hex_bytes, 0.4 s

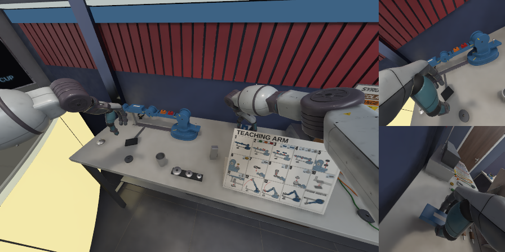R 378 570 661, 0 100 0, 89 0 -46, 39, tips 21 29 153, 30 88 154, 6 89 154. L -349 402 491, 1 100 -1, -5 -1 -100, 54, tips 21 -21 153, 30 -95 155, 6 -95 155. Base. Head 3 39. Camera 1483, 0 63 78, 100 0 0

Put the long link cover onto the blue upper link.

6C94615D480E7E94CFCC78008008008008008008008008008008008008008008008BF800800800800800800800800800800800800800800
